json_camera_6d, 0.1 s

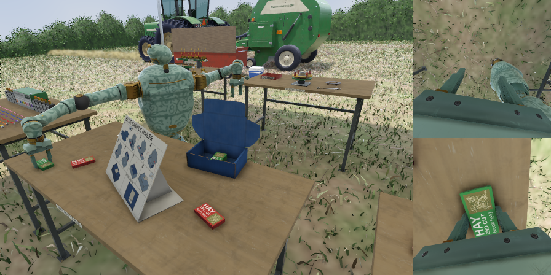R -856 135 1232, 0 92 38, -57 31 -76, 58. L 227 -325 1779, 3 90 42, -75 30 -59, 76. Base. Camera 623, -4 -91 -42
{"right": {"position": [-0.856, 0.135, 1.232], "rotation": [0.820, 0.220, -0.528, -0.572, 0.313, -0.758], "gripper": 0.058}, "left": {"position": [0.227, -0.325, 1.779], "rotation": [0.665, 0.300, -0.684, -0.747, 0.302, -0.593], "gripper": 0.076}, "base": [0.000, 0.000, 0.000]}

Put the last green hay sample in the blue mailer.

{"right": {"position": [-0.856, 0.119, 1.224], "rotation": [0.820, 0.218, -0.528, -0.572, 0.314, -0.758], "gripper": 0.055}, "left": {"position": [0.227, -0.325, 1.778], "rotation": [0.665, 0.300, -0.684, -0.747, 0.302, -0.593], "gripper": 0.076}, "base": [0.000, 0.000, 0.000]}
